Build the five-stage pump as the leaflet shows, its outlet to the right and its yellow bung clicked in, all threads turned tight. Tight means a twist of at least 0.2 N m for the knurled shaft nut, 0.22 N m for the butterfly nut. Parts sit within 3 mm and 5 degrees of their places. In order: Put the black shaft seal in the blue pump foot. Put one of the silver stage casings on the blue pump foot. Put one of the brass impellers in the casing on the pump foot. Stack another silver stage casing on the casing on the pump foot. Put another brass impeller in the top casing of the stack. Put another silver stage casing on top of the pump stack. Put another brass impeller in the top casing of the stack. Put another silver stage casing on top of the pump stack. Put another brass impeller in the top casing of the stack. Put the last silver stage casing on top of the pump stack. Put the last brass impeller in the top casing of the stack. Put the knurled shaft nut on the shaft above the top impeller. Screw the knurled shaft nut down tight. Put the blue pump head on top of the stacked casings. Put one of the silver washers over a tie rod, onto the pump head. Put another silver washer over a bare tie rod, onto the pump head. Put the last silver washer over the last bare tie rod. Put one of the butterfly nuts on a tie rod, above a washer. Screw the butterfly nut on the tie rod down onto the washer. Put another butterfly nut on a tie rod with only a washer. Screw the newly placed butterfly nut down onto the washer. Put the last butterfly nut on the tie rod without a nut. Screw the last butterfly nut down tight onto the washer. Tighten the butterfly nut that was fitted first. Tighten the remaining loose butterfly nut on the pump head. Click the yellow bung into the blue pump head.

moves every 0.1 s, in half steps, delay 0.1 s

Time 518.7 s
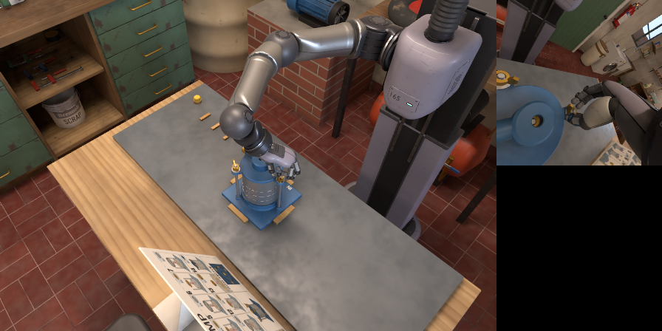C551 R515682385500600500599500486017t513524605i520554605m506554605r492533555e517642454

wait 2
R502498500t500505500i500495500m500496501
hold
Rt500501500i500499500m499500500
Rt501509497i499496498m499496498
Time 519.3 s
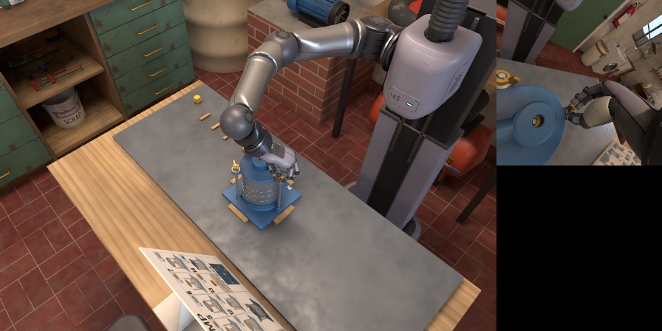C551 R515682385500600500599500486011t513527605i520550606m506552606r492533555e517643454

Rt501517494i499493497m499493496r500500498
Rt502518493i499492497m500492496
R506498500500520500500t502521491i499492497m500489495r500500497
R508498498500556500500t502522490m500488494
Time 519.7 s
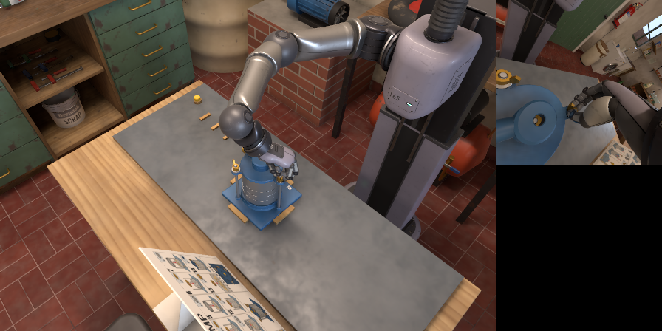C551 R515682386500600500599500486006t513530604i519546604m505551605r492533554e517643454

R508500498500590500500i499493497r500500498e476498586
R508502498500612500500t501519491r500500498e478492606
R508502496500622498500t502517493i499496499m499491496r500500498e484488608
R508502494500624498500t502514494i499498500m499492497r500500498e492480598
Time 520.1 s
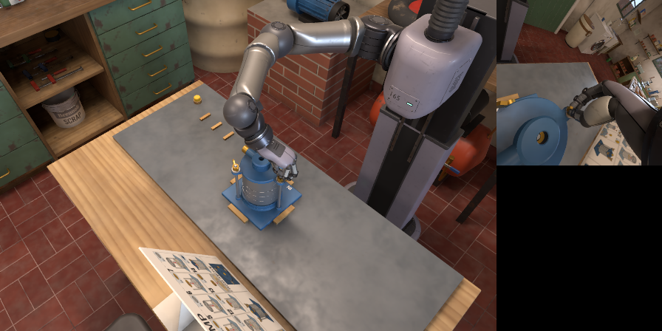C551 R515681386499600500587501451000t513534603i519543602m506550604r492533551e515642464

R506504494498626498500t502512495i499500500m499493497r500500498
R506504492498624498500t502508497i500502500m499495498r500501498
R504504492496624500500t503505498i501503501m499496499
R504504492496624500500t503502499i501504501m499497499e518438524
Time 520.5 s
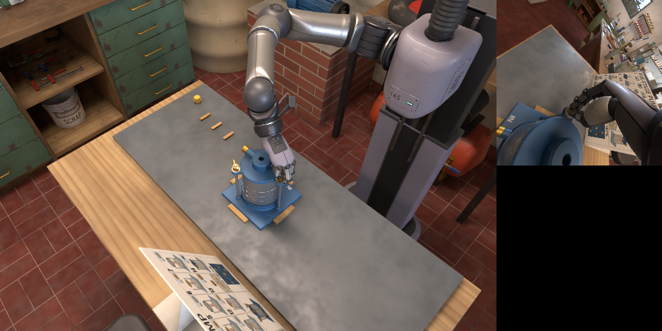C551 R516681385499600501537502407000t511534602i518542603m506551604r492534549e514637478

R504504492496624498500t503501500i501504502m500498500r500501500e520438502
R504504492496624498500t503502500i500502501e522440478
R502504492498626500500t503504499m500496499r500501501e524442454
R500504494498626500500t504506498i500498499m500495498e526448436
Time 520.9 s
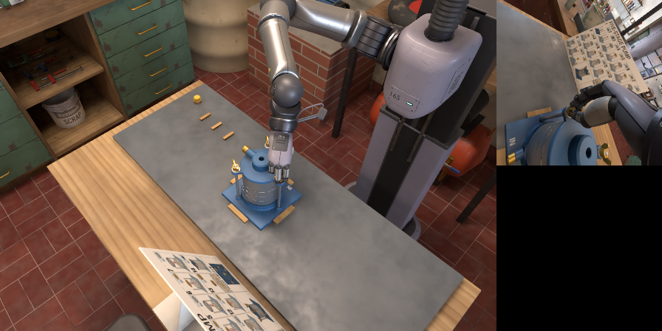C551 R516681384500600501464501407003t509533603i519547604m506551605r492535548e518625478

R500504494498626502500t505507498i500497499m499494498
R498504494498626502500t506508498
R498504496498626504500t507509497i500498499m499493497e536472400
R496504496500626504500t506510497i500498499r500500499
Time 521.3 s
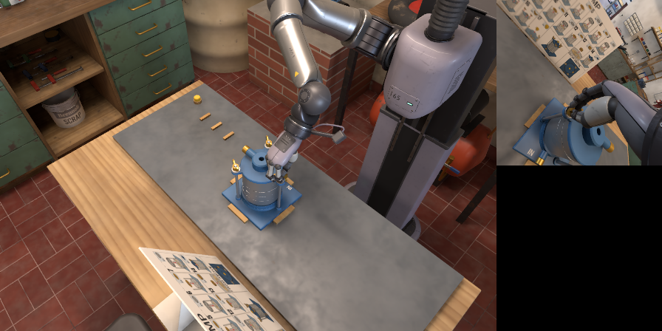C551 R515681383501600501413501450001t508534603i519544603m505551605r492536549e523617465

R498504496500606504500t505509497i500499500
R500504498500570502500t505508498m499493498r500501498
Rt506507498i500501501
Rt507506499m499494498
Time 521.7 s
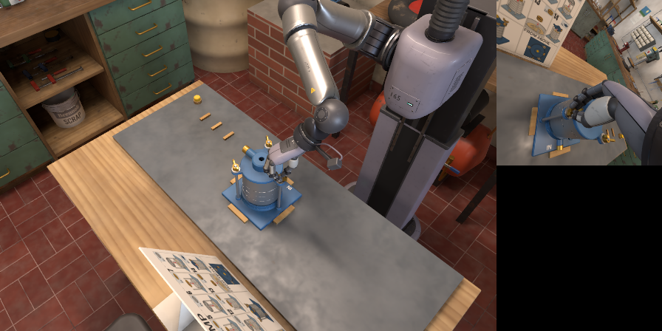C551 R515681383500600500400500500001t506534602i519543603m506552605r492536547e527616455

R502504500t507503499i500502500m500495498
Rt506501500i500503501m500496499
Rt506500501m500497499r500499501
Rm499497499r500499502
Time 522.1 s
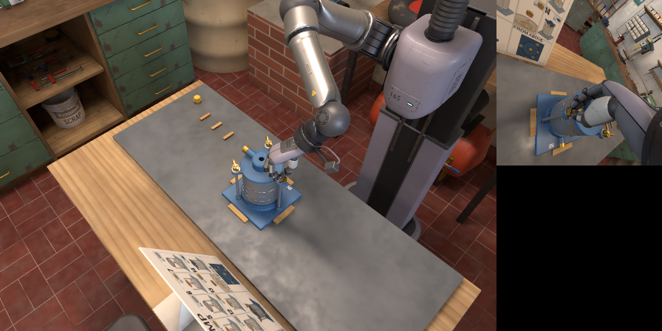C551 R515681383500600500400500503002t507534602i519545604m506551605r492536547e527616455

Rt505502500
Rt502501500m500498500r500501500
Rt500499500m501500500r500501499
Rt500498500i500501500m500502500
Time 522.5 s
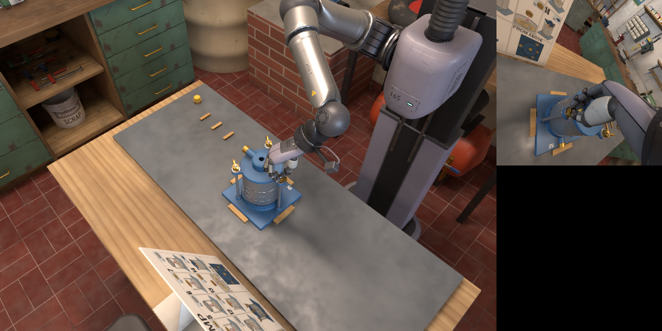C551 R515681383500600500400500503003t507534603i519547605m506552606r492536548e527616454

Rt500496500i500503500m500503500r500500499
Rt501495500i500504500m500504500
hold
Rt501495501m500501500
Rt501495502m500499500
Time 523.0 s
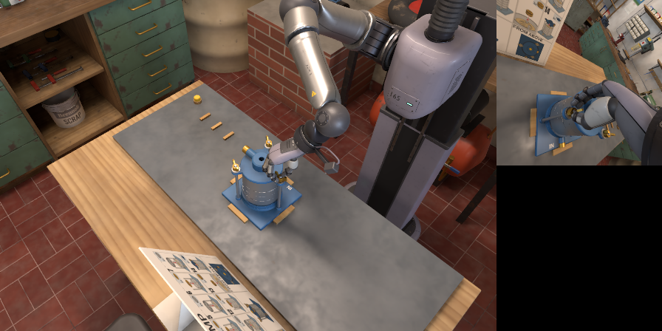C551 R515682383500600500400500504008t507532602i519550605m506556606r492536547e527616454

R504494500t501495502
R502484498t501494502
R502474498e500496504
R502468498t501499500
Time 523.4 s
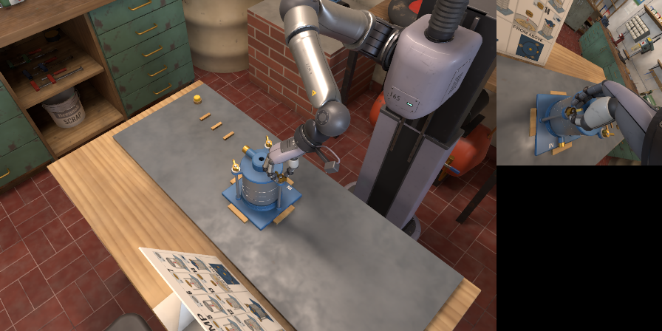C551 R515681383500600500400500503013t507527603i519551605m506555606r492536547e527616454

R502474500t500501500
R502482500t502501500i500502500r500499503
Rt503499501m499500500r500499504
R502496500t504499501i501502501r500499504
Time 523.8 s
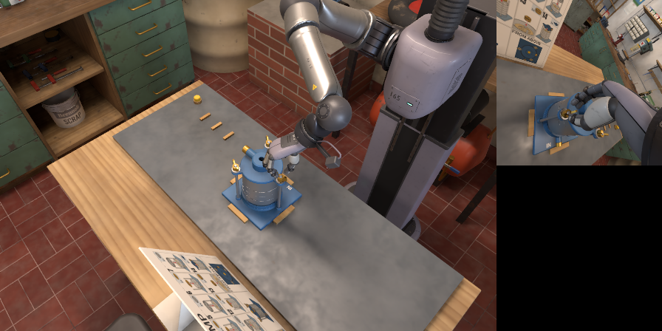C551 R515677383500600500400500503014t508527604i519552605m506555606r492536548e527615455

Rt503498501i501502501r500499505
Rt502499500
Rr500499503
Rr500499502
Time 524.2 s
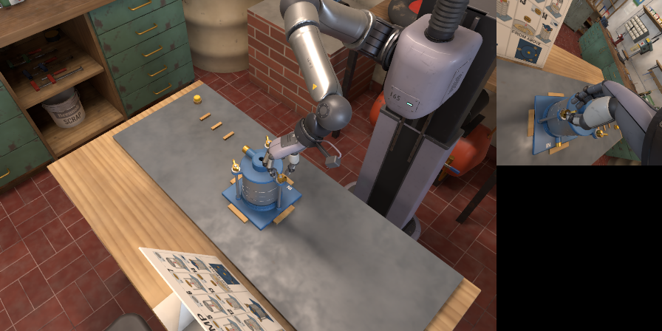C551 R515677383500600500400500503017t512525604i520554606m505555606r492534555e528615455

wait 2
R500494506500458500500
R498490514500414500500e468508586
R496488530500378500500e456520632
R496488546500362500500e454540654
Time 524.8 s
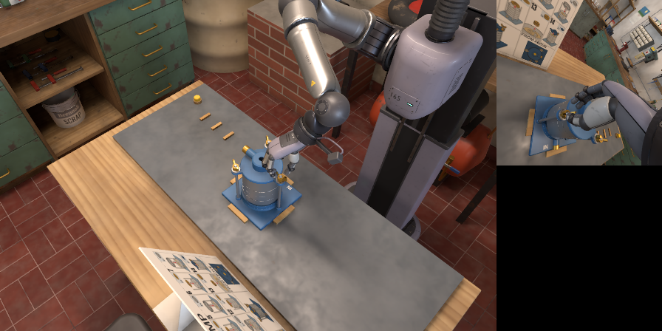C551 R514676383500600500401500487017t512525604i520554606m505555606r492533555e526615460

R494488558500360500500e462556660
R492490564498360500500e472570654
R490492568498364500500e482576634
R488496570498370500500e490576610
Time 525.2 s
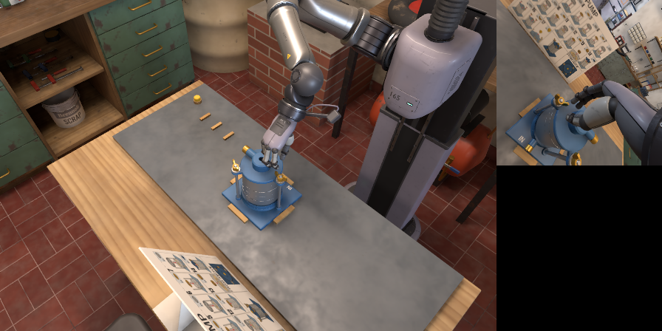C551 R513675392501600501436502423017t512525604i520554606m505555606r492533555e519622484

R486498570498372500500e494572580
R486500568498372500500
R488502566498368500500
R490506562498362498500
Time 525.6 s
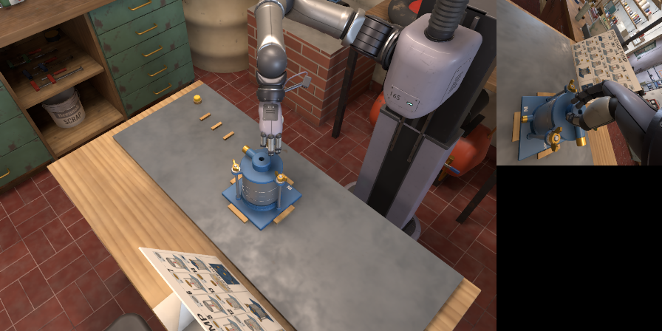C551 R511675403500600502501502400017t512525604i520554606m505555606r492533555e518633499

R492508552498358498500
R496510540498356496500
R500508526498374496500e482510428
R502504514500414496500
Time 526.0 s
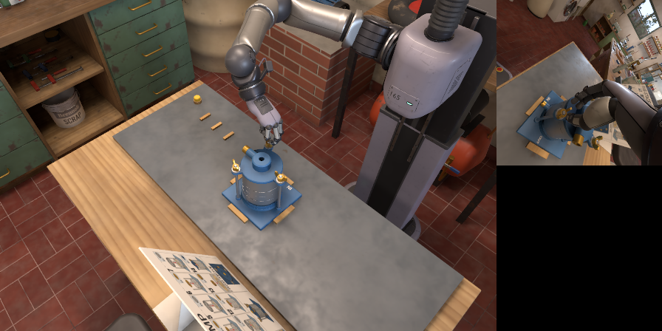C551 R509676412498600500569501427017t512525604i520554606m505555606r492533555e516637496

hold
hold
hold
hold
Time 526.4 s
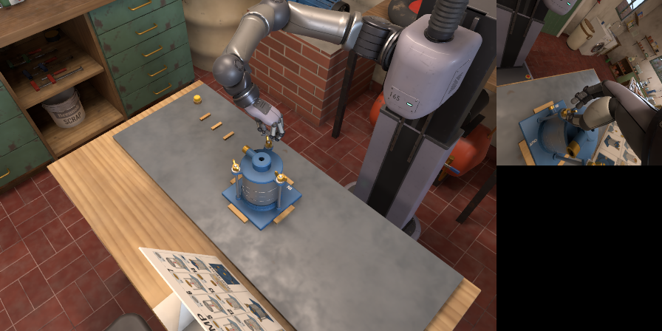C551 R509677414500600500590500457017t512525604i520554606m505555606r492533555e515638489

hold
hold
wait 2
R502498498500462502500
R502498498500426502500
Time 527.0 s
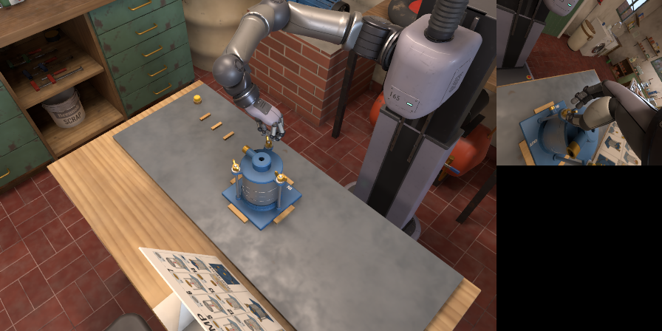C551 R509677414500600500590500457017t512525604i520554606m505555606r492533555e515638488

R500500496500396500500
R500500494500392500500
R500498496500418500500
hold
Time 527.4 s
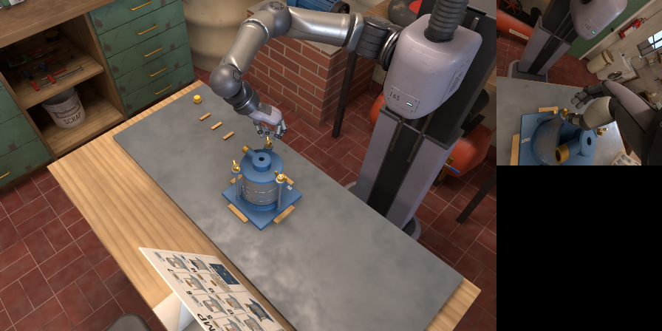C551 R509677413500600500600500501017t512525604i520554606m505555606r492533555e514637477

R504498502502480500500
R504498502
hold
hold
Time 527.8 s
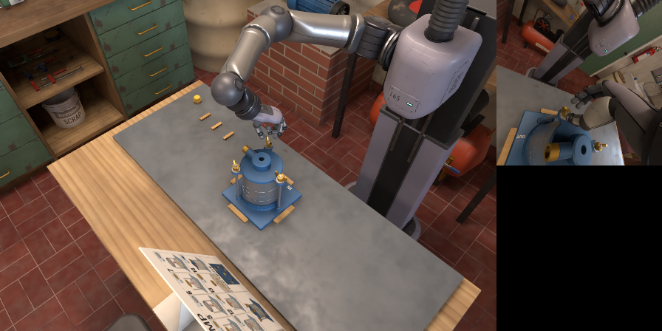C551 R508677414500600500598500522017t512525604i520554606m505555606r492533555e514637473

R502508500
R502516500
R502526500
R502526500
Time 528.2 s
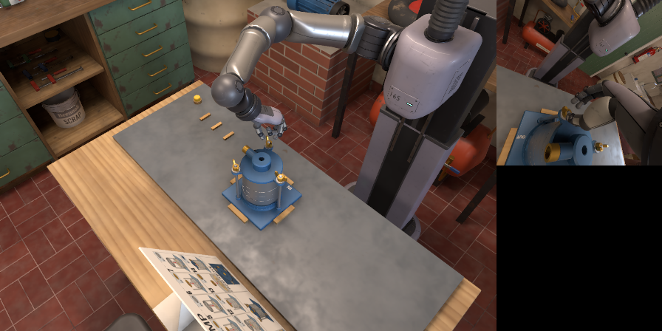C551 R509678413500600500598500522017t512525604i520554606m505555606r492533555e514637473

R502520500
hold
hold
hold
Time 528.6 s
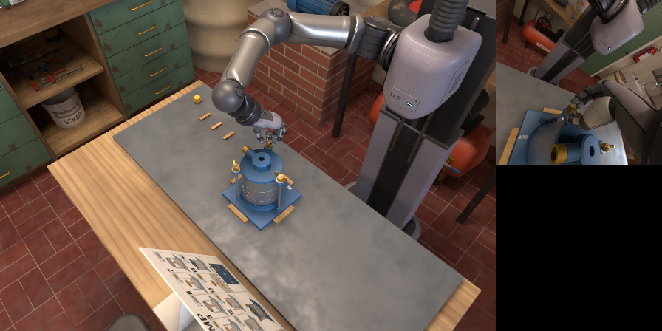C551 R508682414500600500598500522017t512525604i520554606m505555606r492533555e514638473

hold
Rt501503501i500495500m500495500
Rt501504501
Rt501501500i500498500m500498500
Rt501508497i499496498m500495497r500500499
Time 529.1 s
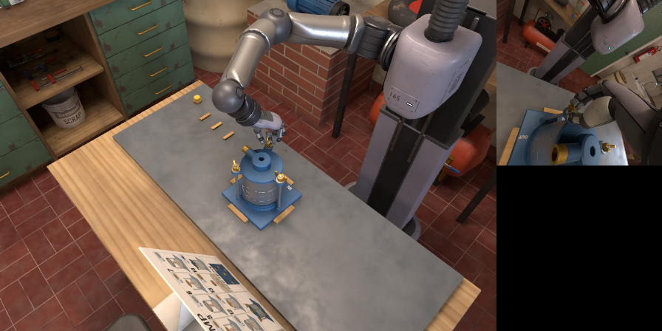C551 R508682414500600500598500522012t512527605i520551606m505552606r492533555e514638473

R502498498500506500500t500503499i500499500m500497499r500501500
R504498498500538500500t500501500i500499500
R506498500498574500500t500507498i499497499m499495498r500500499
R508498500498604500500t501516494i499493497m499491495r500500497
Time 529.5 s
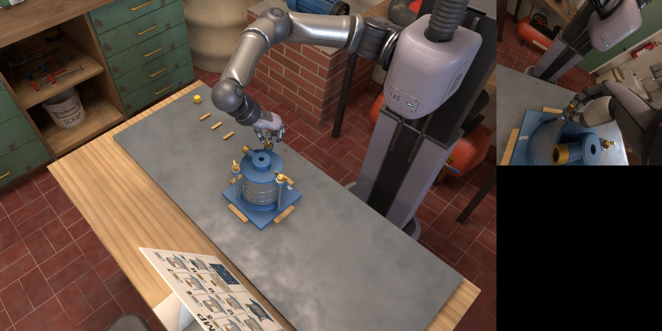C551 R509682413500600500599500512009t513528604i520549605m506552606r492534555e514638474

R508498500498618500500t501518493i499493497m499490495
R508498498500624500500t502515495e510508604
R508500496500624498500t501509497i500499500r500500498
R508502496500624498500t501509497m500492497r500500498
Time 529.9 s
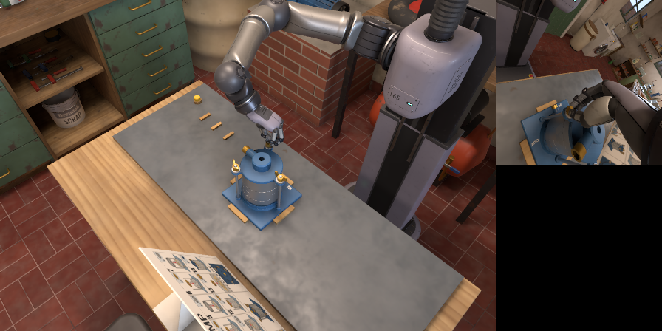C551 R509681413499600500588501452001t513533603i519544603m505550604r492534552e514638488

R506502496498624498500t502511496i499498500m500491497r500500498
R506502494498624500500t501510496m500493497r500500498
R506502494498624500500t502508497i500499500m500494498r500500498
R504502494498624500500t501504499i500501500m500496499r500501498e522500552
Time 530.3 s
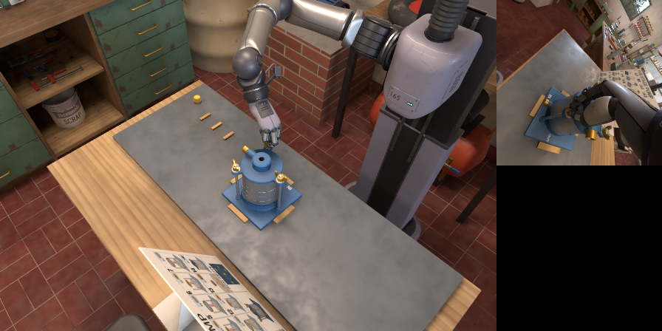C551 R510681413499600501538501407001t512533603i519543604m505549605r492534550e518639502

R504504494498624500500t502502499i501502500m500497499
R504504494498624500500t502502500
R502504494498624500500t502501500i500502501e500480488
R500504494498626502500t503503499r500500501
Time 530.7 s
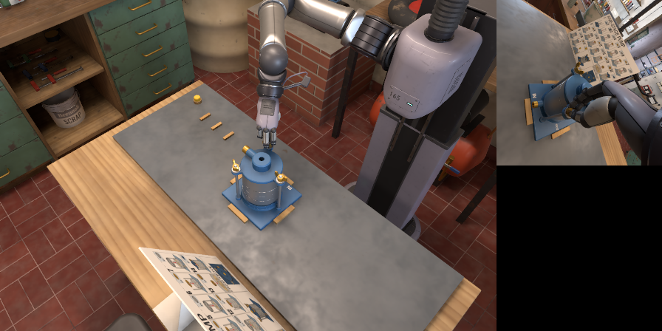C551 R510681412500600501464501407002t510533603i520545604m505550605r492535548e521637508

R500504494498626502500
R498504494498626502500t504504499i500499500
R498504494500626502500t504503500e486450404
R498502494500626502500
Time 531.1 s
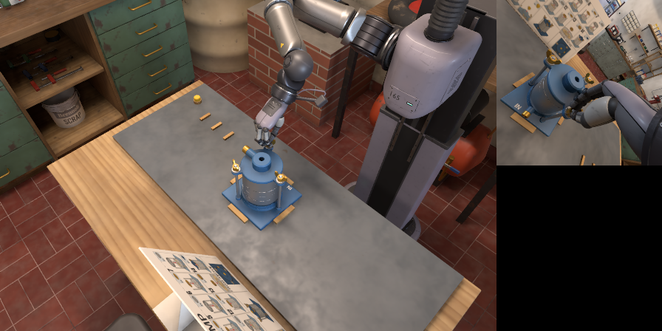C551 R510681411501600500418501442003t508533603i519545605m505551605r492535549e520631502

R496502496502626502500t505503500
R496504498502626502500r500500499
R498502500502620502500t506501500i500501500e504474392
R500502500502590504500t506500500m499497499r499500500
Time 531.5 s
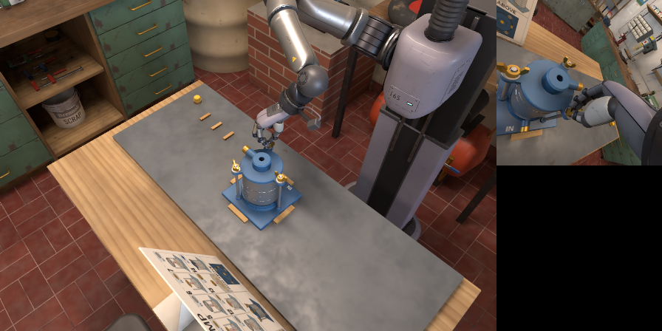C551 R509681411501600499400501506002t506533603i519545605m506551605r492535549e519624486

Rt507499501i500502500r500500502
Rt507498501
Rt508500501
Rt508502500i500499500m499496499
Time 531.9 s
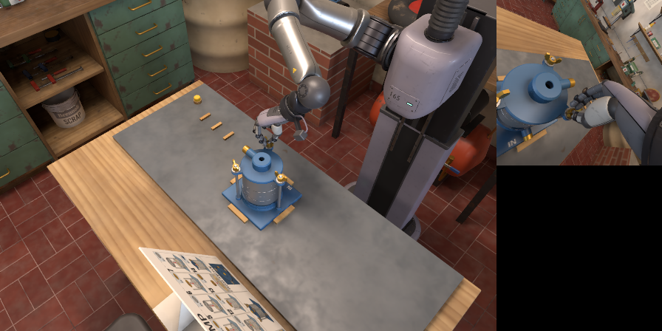C551 R508681411500600499407500536003t506533603i519547604m506551605r492535550e519622476

Rt508504499m499495498r500500499
Ri500498500r500500498
Rt506503500m500496499
Rt502501500i500501500m500499500r500500501
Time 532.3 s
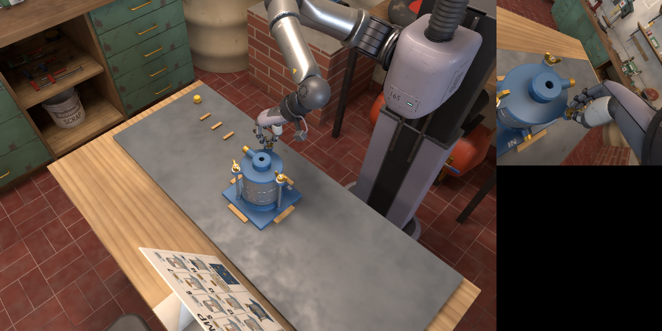C551 R508681411499600499407500536002t506533602i519545605m506551605r492535549e519622476

Rt500499500i500502500m500501500
Rt500497500i500504500m500502500
Rt500495500i500504500m500503499
Ri500504500m500503500
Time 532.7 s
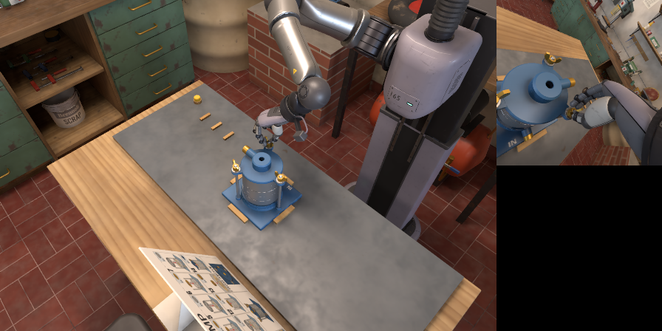C551 R508681411499600499407500537005t506533602i519548604m506553606r492535550e519622476

R502500498502500500500
Rt501496501
R502498498t501497501
R502488500t501498501
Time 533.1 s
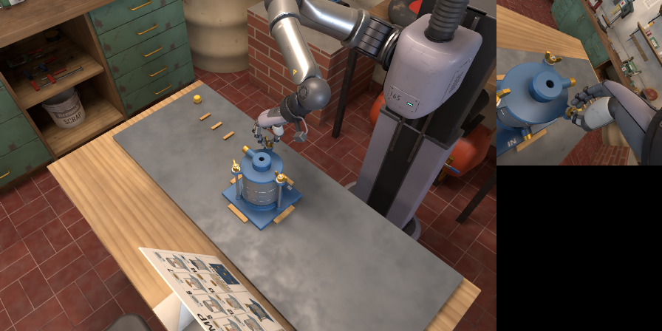C551 R508682411500600500407500536012t505529602i519551604m506556606r492535550e519622475

R502478500m500499500
R502470500
R502468498t500501500
Rt503500501i500502501r500499502
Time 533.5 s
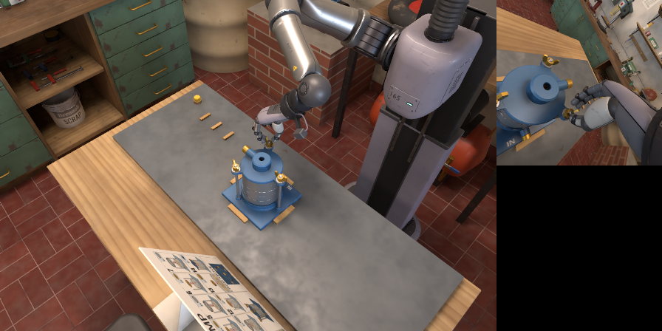C551 R508679411500600500407500537013t506527603i519551604m506555606r492535550e520621476

R502486498t504499501r500499503
Rt505498501r500499504
Rt504498501i501501500
Rr500500502
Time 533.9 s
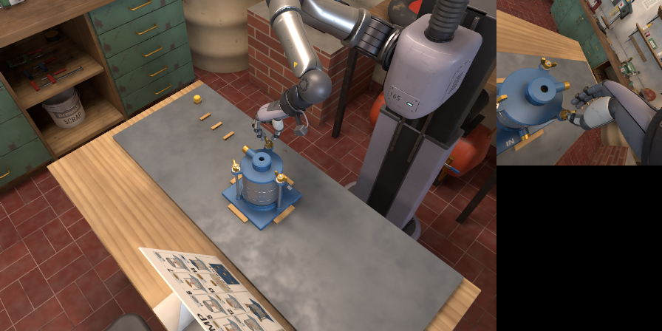C551 R508676411500600500407500536015t511526604i519553605m506555606r492534554e520620476

Ri500501500
Ri500501500
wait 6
R498478506500490500500t501492500i500508500m499507500
R490460518500478500500t501491500m499508500
R476456540500466500500i500507500
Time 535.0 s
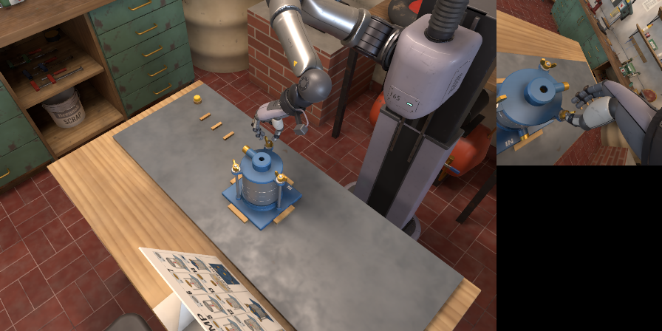C551 R508675411500600500406500534024t512521605i520558605m505558606r492534555e520620477

R462468564500458500500
R446492586500452500500
R436512602500450500500
R430530610500450500500
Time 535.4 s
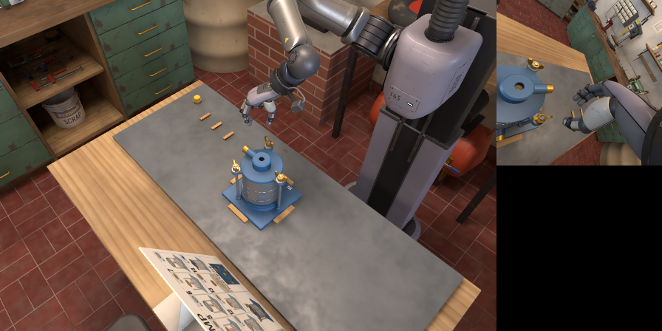C551 R501671421500600500401500513034t513516605i520562605m505563606r492534555e521622491

R430542614500452500500
R430550614500452500500
R428554614502454502500
R428556614502454502500
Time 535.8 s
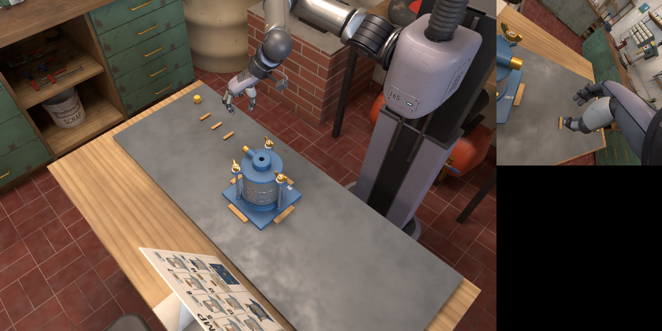C551 R490677439501600499401501486034t513516605i520563605m505563606r492534555e525638515

R428558614502456502500
R428558614500456502500
R426560614500456502500
R426560614500456502500
